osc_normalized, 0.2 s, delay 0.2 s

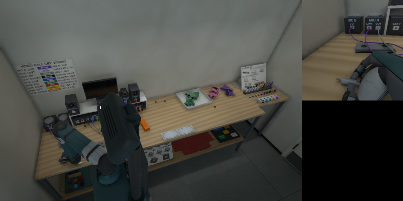R 430 -397 -3, 68 -4 -73, -5 -100 0, 1, tips 18 34 106, 19 57 107, 7 44 66. Base. Camera 6 494 1282, -27 -70 -66, -94 34 3

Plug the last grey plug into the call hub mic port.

[0.000, 0.000, 0.000, 0.000, 0.000, 0.000, 1.00, 0.005, 0.043, -0.019, 0.011, -0.037, -0.017, 0.000, -0.002, -0.015, 0.000, 0.000, 0.000]
